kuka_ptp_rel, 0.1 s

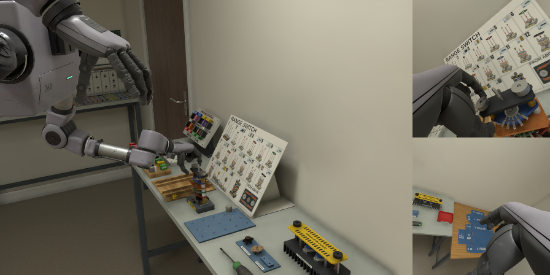R joints 33 99 135 -87 81 -135, 325 -310 599, 0 0 -100, 100 0 0, 96, tips 15 -12 123, 26 105 124, 5 106 125, -16 106 122, -40 102 103. L joints -26 9 104 -48 -49 77, 348 414 145, 24 25 -94, -65 -68 -34, 26, tips 15 -18 124, 23 -75 126, 5 -43 75, -11 -40 66, -27 -37 59. Torso joints 768. Base. Camera 550 -956 752, -10 94 -33, 100 9 -4

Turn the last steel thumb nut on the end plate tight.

R: PTP_REL {A1 0.13, A2 -0.18, A3 -0.05, A4 -0.05, A5 0.24, A6 -0.07}
L: PTP_REL {A1 0.28, A2 -1.26, A3 0.06, A4 -0.76, A5 0.04, A6 -0.65}
L: GRIP(25.2)
